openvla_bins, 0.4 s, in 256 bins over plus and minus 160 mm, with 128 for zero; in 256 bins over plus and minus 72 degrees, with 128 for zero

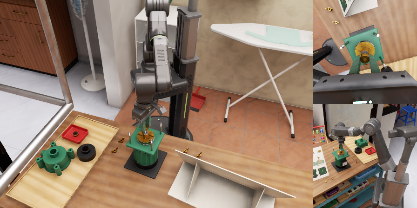R -45 92 1075, -1 74 68, -59 54 -60, 24. Base. Camera 1037, 2 -74 -67

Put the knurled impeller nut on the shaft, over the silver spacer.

128 131 130 128 124 125 0 128 128 128
